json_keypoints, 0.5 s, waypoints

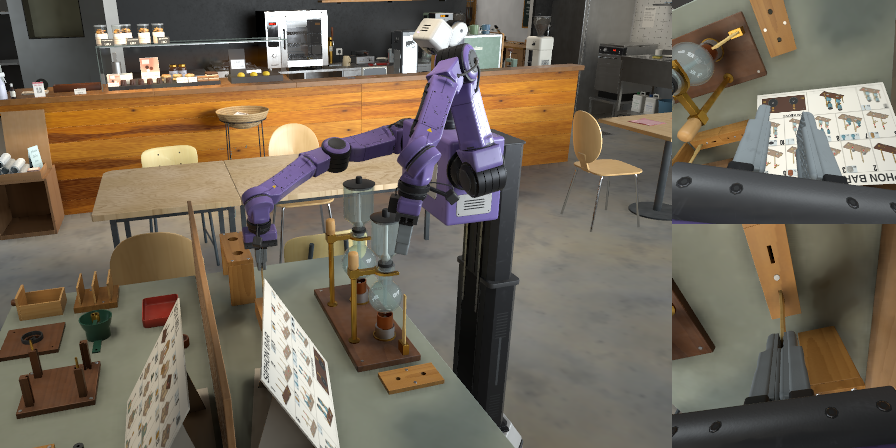R 625 -26 183, -1 -15 -99, 100 -4 -1, 3. L 363 419 388, 13 -7 -99, 48 88 0, 28. Base. Camera 840 1566 917, -25 -90 -36, -96 28 -2
{"right": {"points": [626.8, -8.2, 301.3, 613.9, -26.0, 182.7, 637.0, -26.9, 182.6]}, "left": {"points": [346.9, 427.1, 506.2, 374.4, 440.2, 387.7, 351.3, 397.8, 387.5]}, "base": [0.0, 0.0, 0.000]}

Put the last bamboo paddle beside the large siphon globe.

{"right": {"points": [626.3, -8.3, 325.2, 615.1, -26.1, 206.6, 635.0, -26.9, 206.5]}}
